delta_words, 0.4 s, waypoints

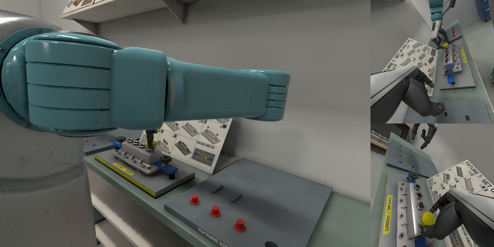R -105 240 666, 0 100 -1, -4 1 100, 21, tips 14 20 124, 15 67 125, 7 45 63. L -336 181 859, 0 100 0, -99 0 13, 30, tips 15 -16 124, 15 -78 125, 7 -44 74. Base. Camera 355, 1 25 97, 100 -4 0

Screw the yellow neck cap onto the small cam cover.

R right 3 down 1 away 2 cw 49 close 15t503514497i501491498m500500500 L away 1 close 1t500500500i499500500m500500500 B500500500
